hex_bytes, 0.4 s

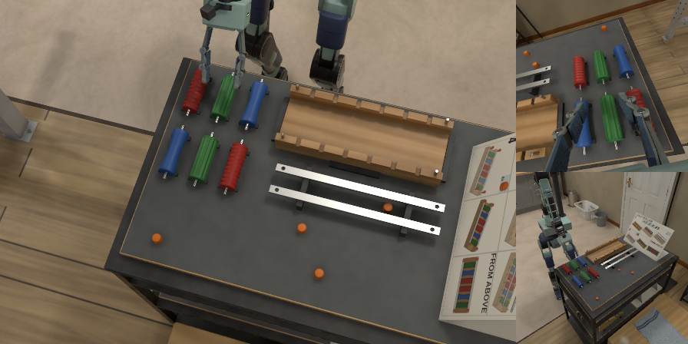R -162 1345 770, -15 76 -64, -97 2 24, 62. Camera 1485, -5 93 37, 100 6 0

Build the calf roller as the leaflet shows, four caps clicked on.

6BD8009097AA7AE8558C8
